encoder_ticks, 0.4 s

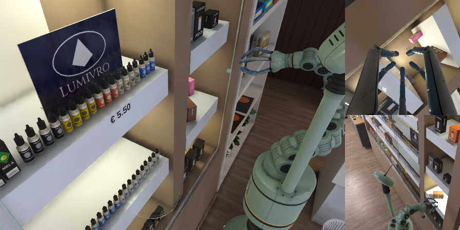R joints -24 -22 32 26 -88 29 -63, 348 -164 1477, 94 -2 -33, 4 100 3, 41, tips 0 -27 192, 26 -8 192, 16 22 192, -16 22 192, -26 -8 192. Torso joints 166. Camera 73 967 2046, 40 -67 -63, -86 -52 0
1775,1793,2407,2348,1052,2382,1332,41,0,-27,192,26,-8,192,16,22,192,-16,22,192,-26,-8,192,166

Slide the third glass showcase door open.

1767,1798,2384,2345,1089,2375,1327,41,0,-27,192,26,-8,192,16,22,192,-16,22,192,-26,-8,192,121
